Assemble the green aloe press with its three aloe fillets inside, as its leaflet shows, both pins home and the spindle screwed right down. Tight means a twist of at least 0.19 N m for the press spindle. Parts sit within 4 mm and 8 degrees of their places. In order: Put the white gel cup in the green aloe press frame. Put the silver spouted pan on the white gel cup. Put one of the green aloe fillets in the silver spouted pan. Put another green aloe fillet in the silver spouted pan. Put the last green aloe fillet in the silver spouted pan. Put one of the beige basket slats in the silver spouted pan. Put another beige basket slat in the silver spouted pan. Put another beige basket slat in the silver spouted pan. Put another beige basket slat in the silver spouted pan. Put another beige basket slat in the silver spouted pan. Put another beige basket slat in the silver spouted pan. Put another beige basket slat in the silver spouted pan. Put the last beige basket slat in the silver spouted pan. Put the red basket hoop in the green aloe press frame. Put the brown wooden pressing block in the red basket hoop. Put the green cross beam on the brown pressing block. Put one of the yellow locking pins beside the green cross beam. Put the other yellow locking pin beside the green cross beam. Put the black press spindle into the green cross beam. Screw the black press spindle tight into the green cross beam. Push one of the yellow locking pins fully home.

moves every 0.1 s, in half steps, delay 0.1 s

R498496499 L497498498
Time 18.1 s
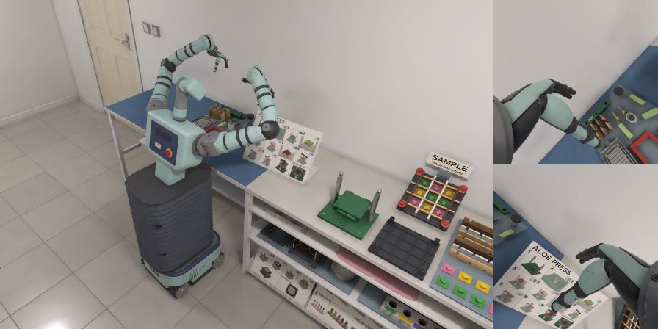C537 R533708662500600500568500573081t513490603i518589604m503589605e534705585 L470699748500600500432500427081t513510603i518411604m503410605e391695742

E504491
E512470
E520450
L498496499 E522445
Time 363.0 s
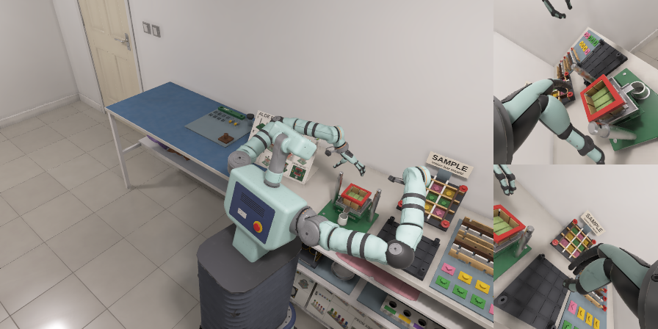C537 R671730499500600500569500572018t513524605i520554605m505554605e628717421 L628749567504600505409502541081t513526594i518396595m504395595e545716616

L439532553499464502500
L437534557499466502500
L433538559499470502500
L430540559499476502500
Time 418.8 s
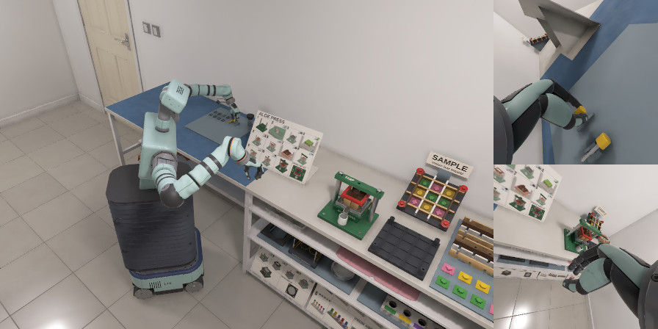C537 R516730529500600500597501526018t513524605i520554605m505554605e439717484 L492794759500600500424500564005t513474604i514451606m505462553e411737744

hold
L506484492498498500500
L517466485
L527442473500496500500
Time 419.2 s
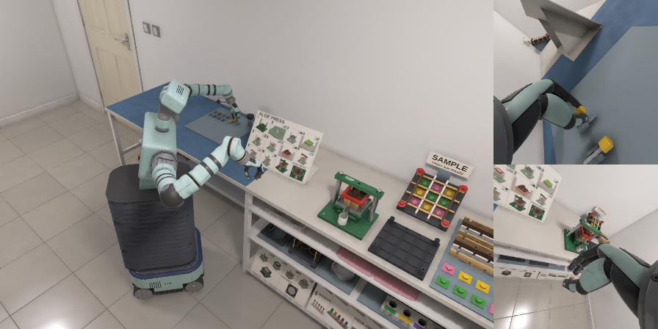C537 R516730529500600500597500526018t513524605i520554605m505554605e439717484 L493792758500600500423500564005t513474604i514451606m505462553e412736744

L537422463500494500500
L542414459498494500500
L544414460498492500500
L544414460498492500500
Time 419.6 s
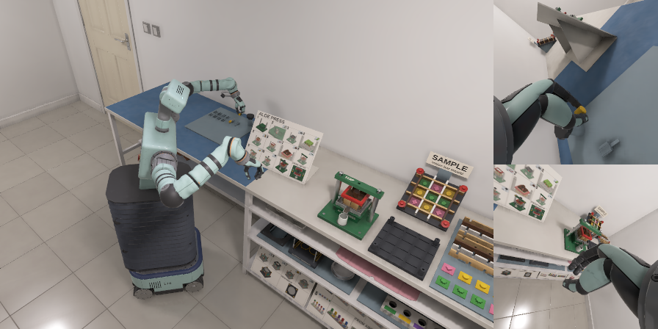C537 R516730529500600500597500526018t513524605i520554605m505554605e439717484 L501776750499600499420500560005t513474604i514451606m505462553e415732743

L542414459498494500500
L542414460498494500500t502492497i501508497
L542414460498492500500
L542414460500492500500e553470478
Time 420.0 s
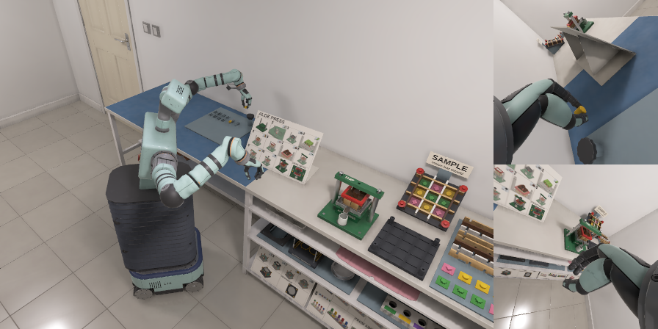C537 R516730529500600499597501526018t513524605i520554605m505554605e439717484 L511757741499600498417500556005t514474604i514451606m505462553e423728741

L544414460500494500500e553466470
L542414460500494498500
L539420461498494500500
L531438469498496500500
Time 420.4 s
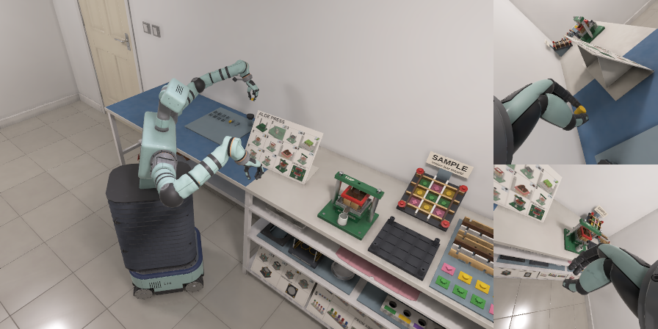C537 R516730529500600500597500526018t513524605i520554605m505554605e438716484 L520739732498600497414500552005t514474604i514451605m505462553e434721735

L521458479500496498500
L506478490
L498490498
L496496502
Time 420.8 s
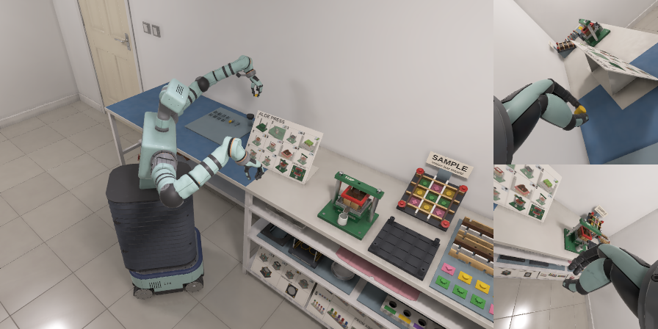C537 R516730529500600500597501526018t513524605i520554605m505554605e438716484 L525732728499600496413501550005t514474604i514451605m505462553e441717729

L496498502500500500500
hold
hold
B503495498
B508486495
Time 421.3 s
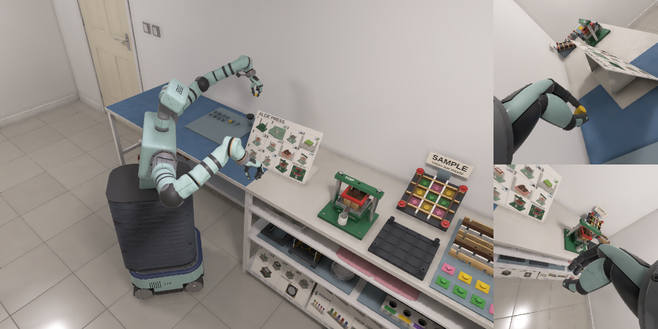C537 R516730529500600500597500526018t513524605i520554605m505554605e438716484 L524732728499600496413501550005t514474604i514451605m505462553e441717729

B514476491
L506496486 B519467487
B523459484
B527452482
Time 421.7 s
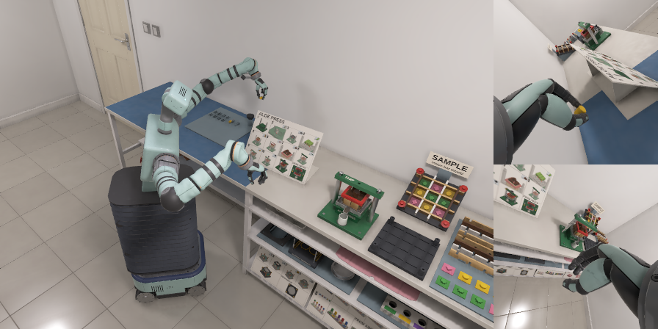C537 R520729518500600499597500523018t513524605i520554605m505554605e442716474 L534732717499600496415501552005t514474604i514451605m505462553e452717719

B530447480
B531444478
B531443478
B531444479
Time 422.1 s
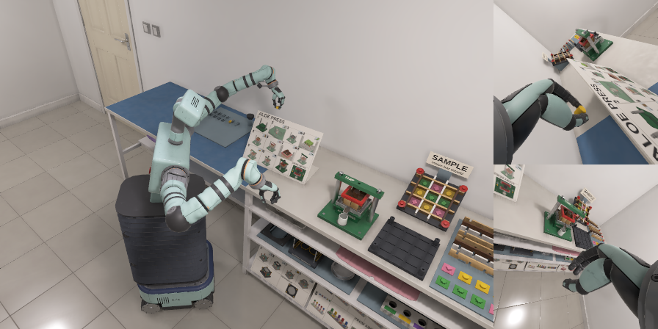C537 R532730489500600499598500517018t513524605i520554605m505554605e451716451 L558732687498600496418501557005t514474604i514451605m505462553e474717695

B530447479
B527451481
B524458484
B519466487
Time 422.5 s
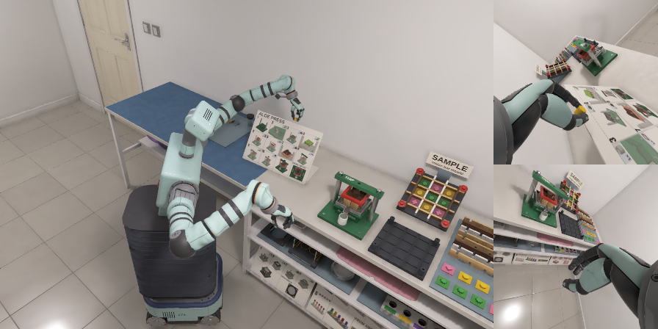C537 R541730458499600500599501511018t513524605i520554605m505554605e457717426 L579732654498600497422500562005t514474604i514451605m505462553e496717668

B514475490
B509484494
B504493497
B505495497
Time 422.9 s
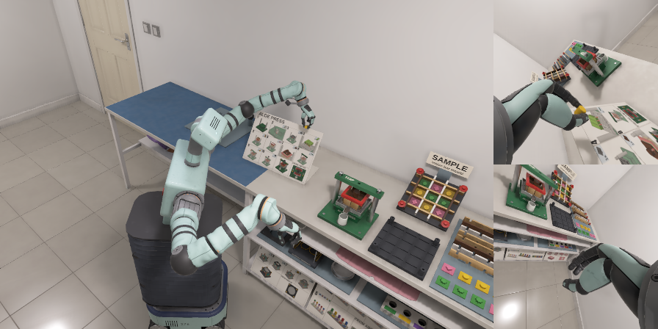C537 R545730443500600500600500508018t513524605i520554605m505554605e460716413 L589731637498600497424500565005t514474604i514451605m505462553e506717655

B513489494
B521481491
B529474487
B536468484
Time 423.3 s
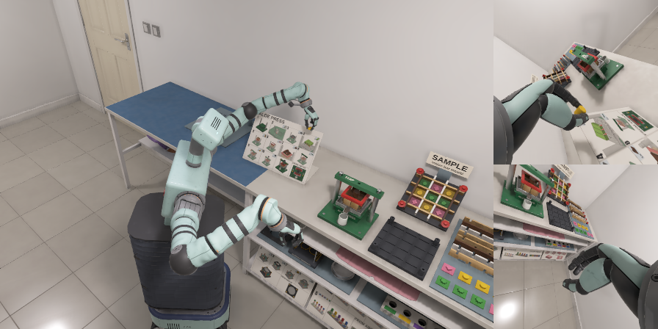C537 R547729439500600499600500506018t513524605i520554605m505554605e463716408 L595732632498600496425502566005t514474604i514451605m505462553e514717647

B541463481
B544459479
B546457478
B547456478
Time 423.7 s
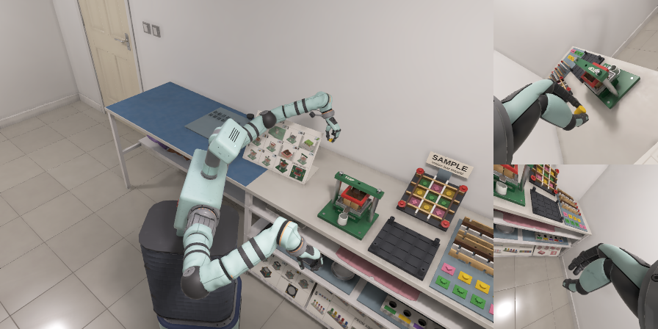C537 R559730414499600500600501501018t513524605i520554605m505554605e473716390 L618732605498600497429501570005t514474604i514451605m505462553e537717626

B546457479
B544459480
B540463481
B534468484
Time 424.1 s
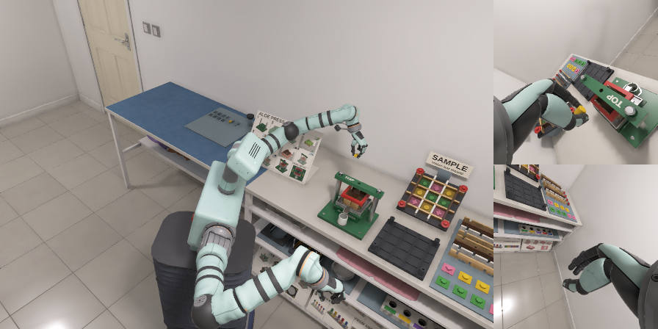C537 R571730387499600500600501494018t513524605i520554605m505554605e482716368 L642732573497600497433500575005t514474604i514451605m505462553e562717600

B527475487
B520482491
B512489495
hold
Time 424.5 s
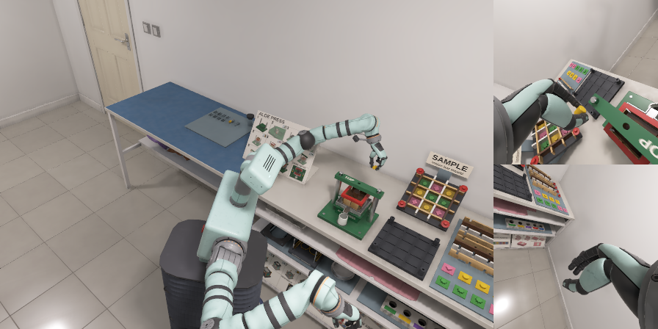C537 R576730369499600500599501490018t513524605i520554605m505554605e488717355 L655732552497600498437500577005t514474604i514451605m505462553e576717584

hold
hold
hold
hold
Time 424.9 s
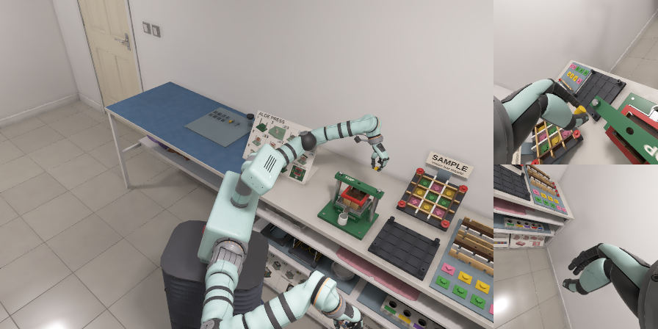C537 R576729369500600500599500490018t513524605i520554605m505554605e488717353 L655731552498600497437501577005t514474604i514451605m505462553e578717582

hold
hold
hold
Re509510501 L491502486500498500500e503512501
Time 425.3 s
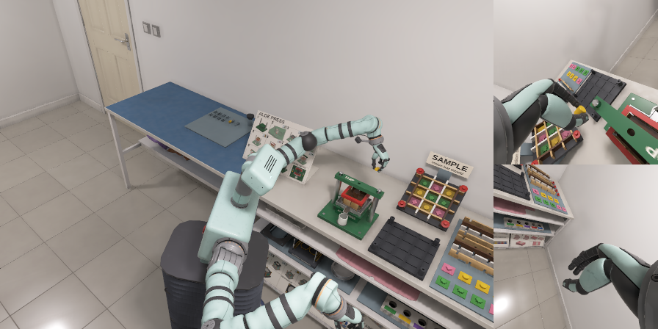C537 R577730368499600500599501490018t513524605i520554605m505554605e488716354 L656732551497600497437500577005t514474604i514451605m505462553e578717582

L487510467500494500500
L481522443498490501500
L475526426496488501500
L469540420497486503500
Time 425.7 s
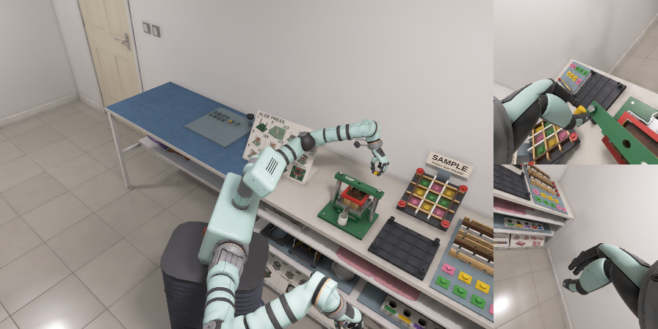C537 R577730368499600500599501490018t513524605i520554605m505554605e489718354 L653735544497600497433501575005t514474604i514451605m505462553e577719585

L471546421497486503500
R498498501 L476558430497486503500
L483564444497486503500
L499548477498490501500
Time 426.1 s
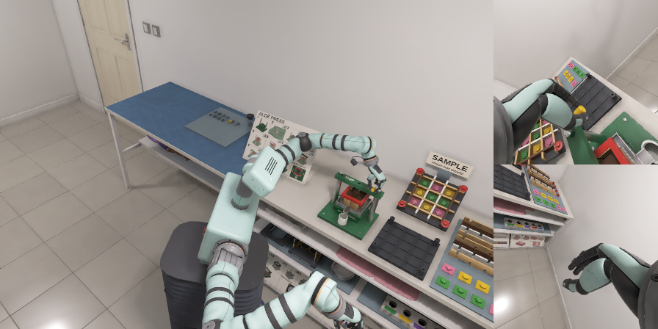C537 R576730368500600500599500490018t513524605i520554605m505554605e489718354 L647745527496600495426500567005t514474604i514451605m505462553e576722587

L511522507
L509506514
hold
hold
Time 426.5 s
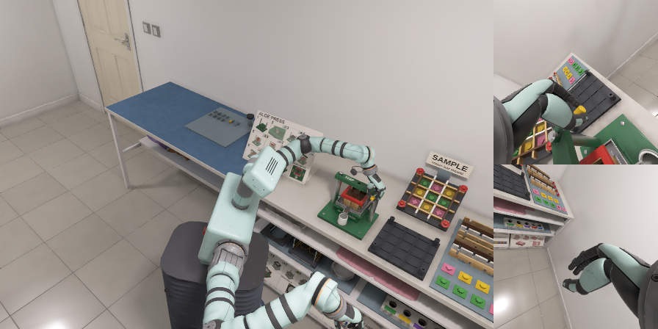C537 R577730368499600500599500490018t513524605i520554605m505554605e489718354 L649753525495600494423500563005t514474604i514451605m505462553e576725587

hold
L504500505
L509502508499500503500
L507502508
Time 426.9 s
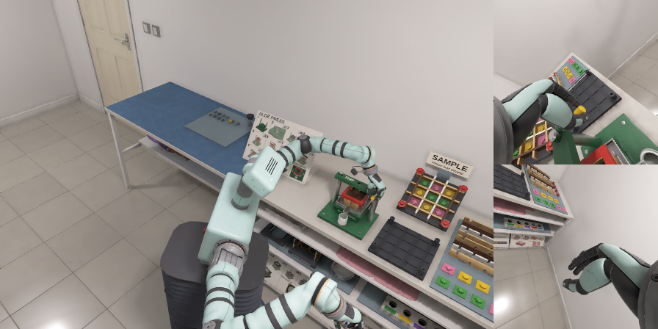C537 R577730368500600500599500490018t513524605i520554605m505554605e489718354 L649753526495600494423500563005t514474604i514451605m505462553e576725587

L502504506
L499504504
L499504503
L498502501
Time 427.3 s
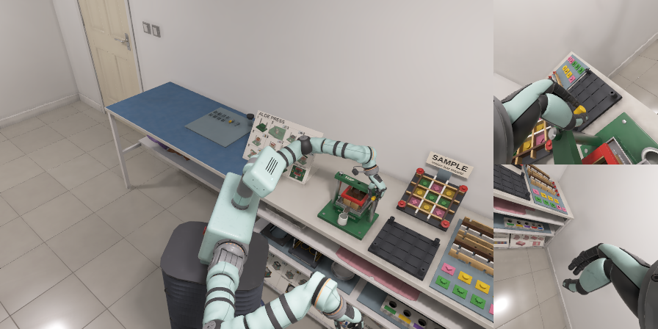C537 R577730368500600500599500490018t513524605i520554605m505554605e489718354 L650754527494600494423500563005t514474604i514451605m505462553e577726587

L498502501
Lt499492498i500508498
hold
hold
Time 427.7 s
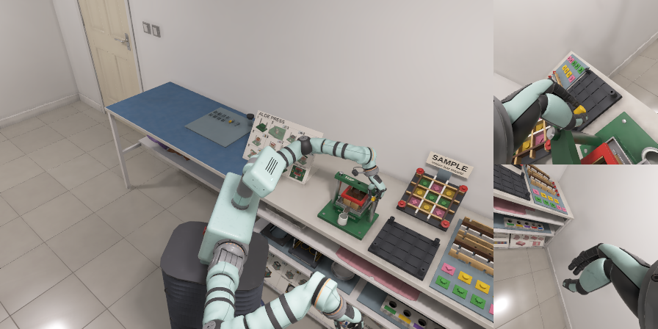C537 R577730368500600500599500490018t513524605i520554605m505554605e489718354 L650755527494600494423500563005t514474604i513451606m505462553e577726587

hold
L497496503
L497496503498498501500
L499496503
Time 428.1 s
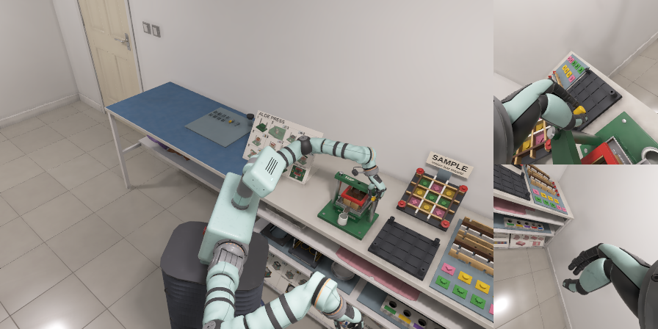C537 R577730368500600500599500490018t513524605i520554605m505554605e489718354 L650755527494600494423500563005t513474604i513451606m505462553e577726587

L499496504
L499498504
L501498504
L502496506
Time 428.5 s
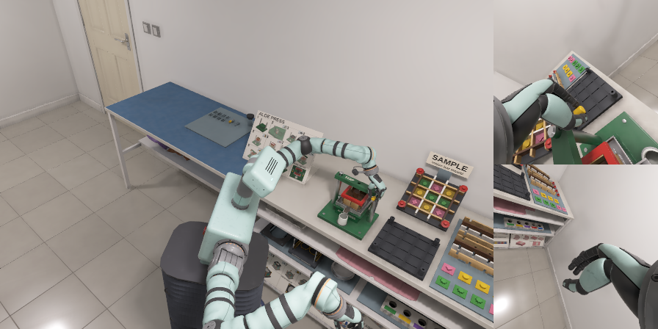C537 R577730368500600500599500490018t513524605i520554605m505554605e489718354 L651755528494600493422500563005t513474604i513451606m505462553e577726587

L503496508
L500498506501500497500
hold
L498498501500500500500
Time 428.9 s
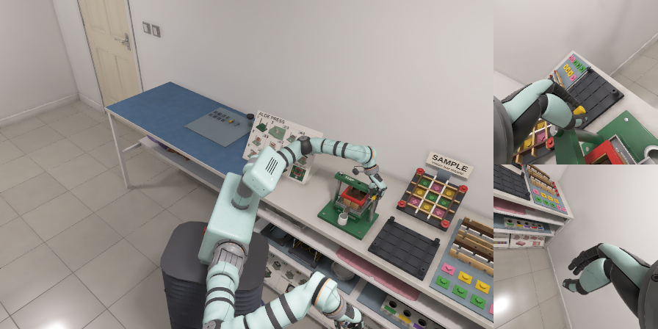C537 R577730368500600500599500490018t513524605i520554605m505554605e489718354 L652755529495600494422500563005t513474604i513451606m505462553e577726587

hold
hold
L502496506
L506498513502498499500
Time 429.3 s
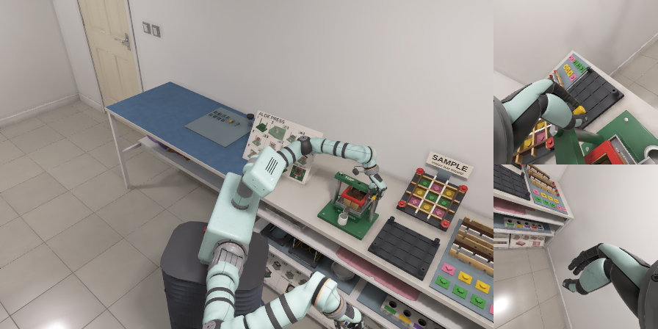C537 R577730368500600500599500490018t513524605i520554605m505554605e489718354 L652755529495600493422500563005t513474604i513451606m505462553e577726587

L510498516
L510498518
L510498518
L510498516
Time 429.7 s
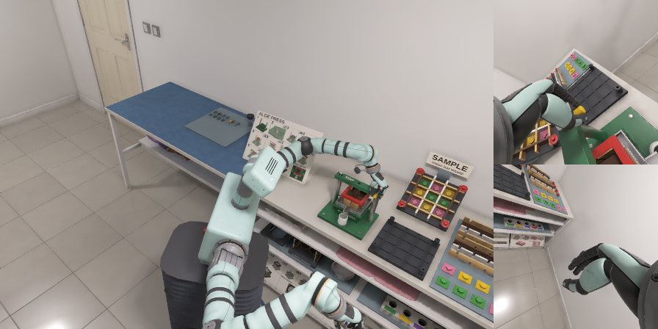C537 R577730368500600500599500490018t513524605i520554605m505554605e489718354 L654755532495600494422499562005t513474604i513451606m505462553e577727586

L506496513
L503496509
hold
L499498503
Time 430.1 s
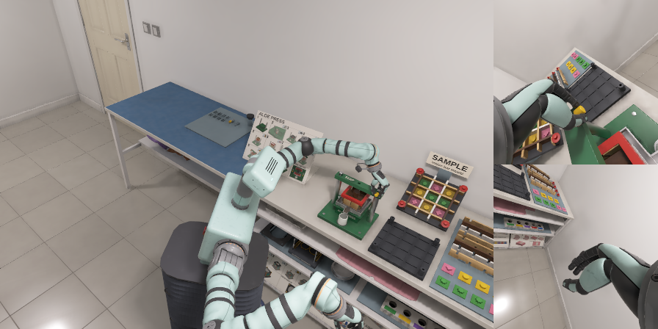C537 R577730368500600500599500490018t513524605i520554605m505554605e489718354 L656755534495600494422500562005t513474604i513451606m505462553e578727586

hold
hold
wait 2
L499498503
hold
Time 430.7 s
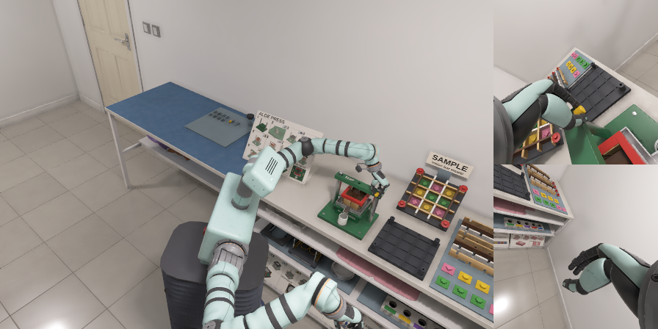C537 R577730368500600500599500490018t513524605i520554605m505554605e489718354 L656755534495600494422500562005t513474604i513451606m505462553e578727586

hold
Lt501496499i501504498
Lt499500500i500500501
Lt500501500i500499500
Lt500502500i500499500
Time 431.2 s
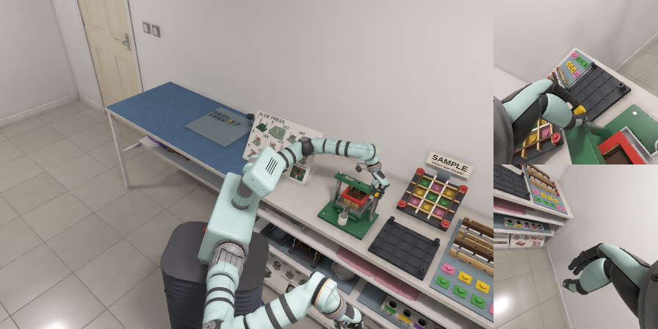C537 R577730368500600500599500490018t513524605i520554605m505554605e489718354 L656755534495600494422500562006t513474604i513449607m505462553e578727586

Lt500502500i500498499
L498496501t500503500i500497499
Lt500507500i500491499m500501503
Lt500505500
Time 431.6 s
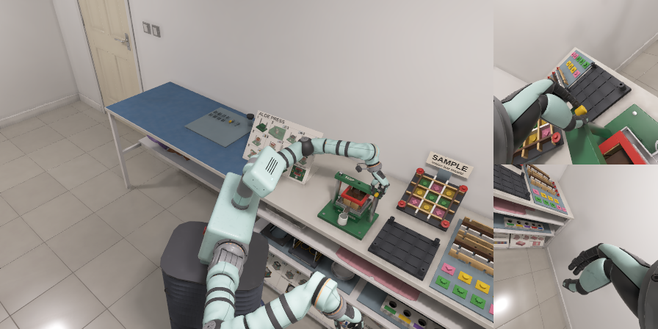C537 R577730368500600500599500490018t513524605i520554605m505554605e489718354 L656755534495600494422500562010t513477604i513447606m505462553e578727586

Lt500502500m500501506
Li500498500m500500505
Lm500500505
Lm500500504
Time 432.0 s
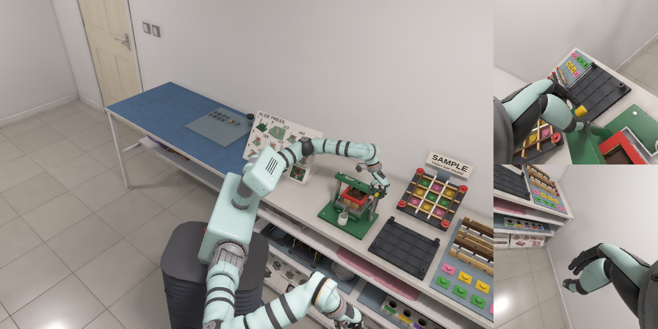C537 R577730368500600500599500490018t513524605i520554605m505554605e489718354 L656755534495600494422500562016t513481604i513440605m505463559e578727586

L493488498
L487472494
L485454507499508498500
L486440534501520497500
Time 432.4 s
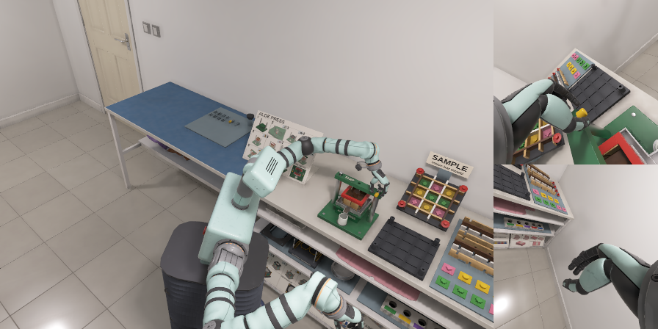C537 R577730368499600500599500490018t513524605i520554605m505554605e489718354 L655752534495600494422500563016t513481604i513440605m505464562e578726586

L486430560501526497500
L488426572501530497500
L490434565503528497500
L491450547503520497500
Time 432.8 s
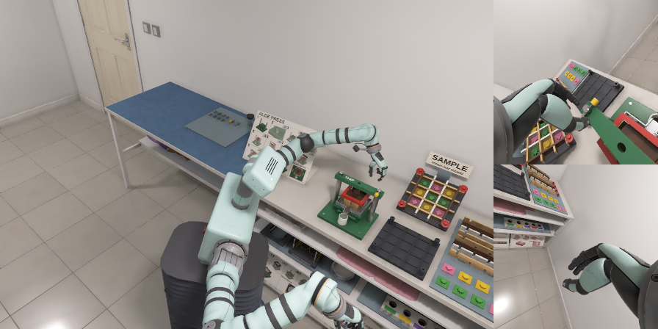C537 R577730368500600500599500490018t513524605i520554605m505554605e489718354 L653737547497600496436501577016t513480604i513440605m505463562e577722586

L493468530502512499500
hold
hold
hold
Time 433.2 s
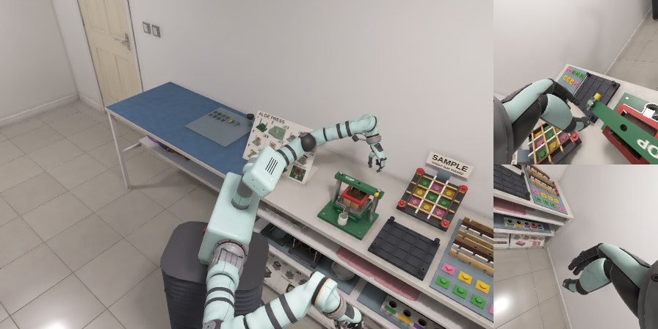C537 R577730368500600500599500490018t513524605i520554605m505554605e489718354 L653732552497600497442501582016t513480604i513440605m505463562e578719583

B498502501
B493507505
B485515511
B476523516
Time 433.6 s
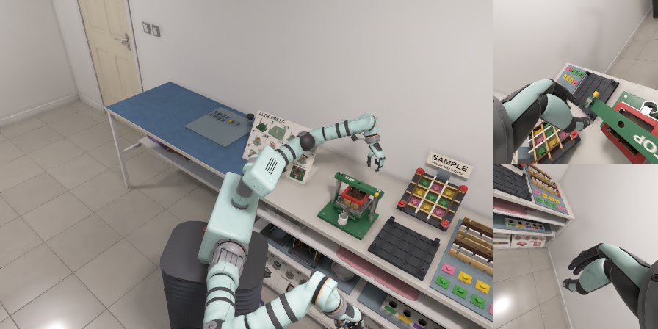C537 R577731371499600500600501491018t513524605i520554605m505554605e489718355 L651732555497600498441500581016t513480604i513440605m505463562e576719585

B469529520
B463535525
B458539528
B455542530
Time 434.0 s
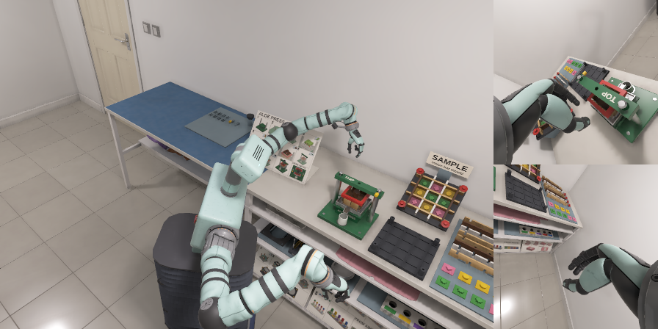C537 R572730395500600500600500498018t513524605i520554605m505554605e486718370 L633732583497600497436500577016t513480604i513440605m505463562e559719606

B453544532
B452544532
B454542531
B457540529
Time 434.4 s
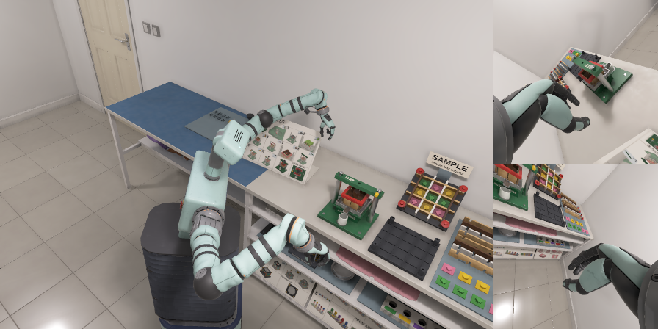C537 R563730426500600500600500507018t513524605i520554605m505554605e480718393 L606732620497600497429501570016t513480604i513440605m505463562e530719634

B461537527
B467531523
B474524518
B481518512
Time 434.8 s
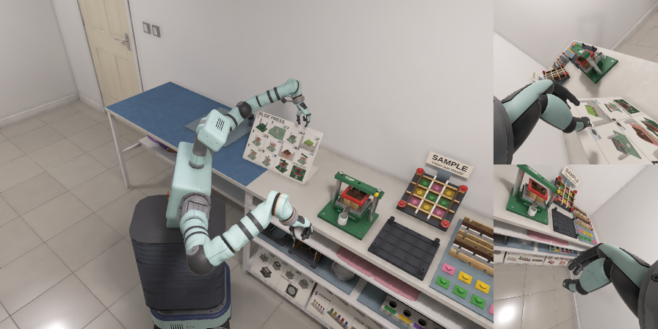C537 R554729451500600499599500515018t513524605i520554605m505554605e474718412 L582732647498600496424501565016t513480604i513440605m505463562e504719656

B490510507
B496505503
B496508505
B492518510
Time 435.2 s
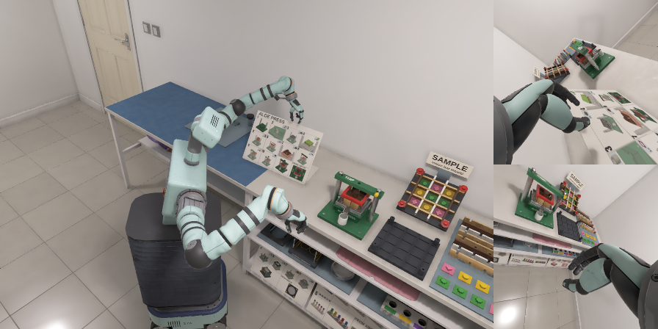C537 R552730456499600500599501517018t513524605i520554605m505554605e471718418 L576732653498600497422500563016t513480604i513440605m505463562e496719663

B487528516
B482537521
B478545525
B475551528
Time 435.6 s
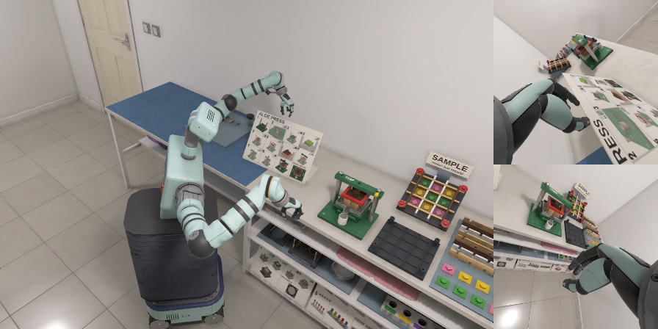C537 R548730476500600500598500522018t513524605i520554605m505554605e471718431 L562732674498600497419500559016t513480604i513440605m505463562e483719677

B472555531
B471558533
B471558533
B472556533
